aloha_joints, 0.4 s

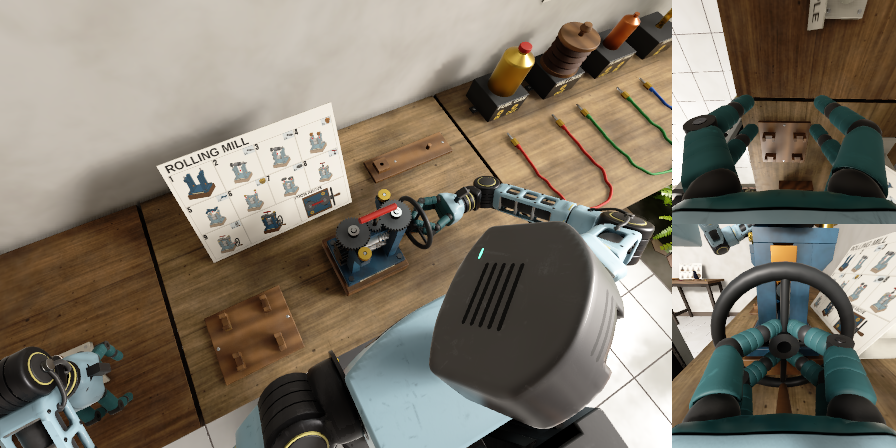R joints -9 67 -26 101 159 -69 -31, 333 -184 104, 2 100 0, 100 -2 2, 1, tips 19 -8 129, 19 9 130, -19 8 130, -19 -9 130. L joints -48 60 71 115 -101 115 -3, 268 533 201, 0 0 -100, 100 1 0, 61, tips 19 39 131, 19 -39 131, -19 -39 131, -19 39 131. Torso joints 713. Base. Camera 104 183 915, 35 -21 -91, -44 -90 4
[-0.831, 1.044, 1.241, 2.012, -1.762, 2.011, -0.057, 0.55, 0.019, 0.039, 0.131, 0.019, -0.039, 0.131, -0.019, -0.039, 0.131, -0.019, 0.039, 0.131, -0.157, 1.171, -0.462, 1.758, 2.769, -1.203, -0.539, 0.01, 0.019, -0.008, 0.129, 0.019, 0.009, 0.130, -0.019, 0.008, 0.130, -0.019, -0.009, 0.130, 0.713, 0.000, 0.000, 0.000]

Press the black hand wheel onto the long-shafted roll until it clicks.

[-0.832, 1.043, 1.240, 2.012, -1.762, 2.010, -0.058, 0.55, 0.019, 0.039, 0.131, 0.019, -0.039, 0.131, -0.019, -0.038, 0.130, -0.019, 0.039, 0.131, -0.179, 1.109, -0.421, 1.799, 2.691, -1.161, -0.485, 0.00, 0.018, 0.019, 0.112, 0.019, -0.032, 0.095, -0.019, -0.031, 0.096, -0.019, 0.032, 0.094, 0.713, 0.000, 0.000, 0.000]
